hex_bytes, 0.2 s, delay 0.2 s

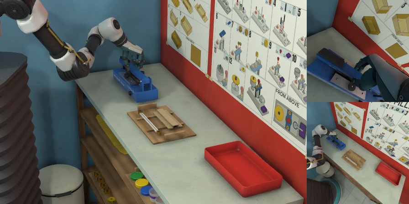R -88 760 2009, 0 100 0, 92 0 39, 22, tips 15 27 124, 24 64 125, 6 65 125, -10 40 59, -21 40 54. Base. Camera 859, 0 42 91, 100 0 0

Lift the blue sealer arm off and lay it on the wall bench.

7FA80B72D800800800ECA8008008008008008008008008008008008007FB80B7E9800800800
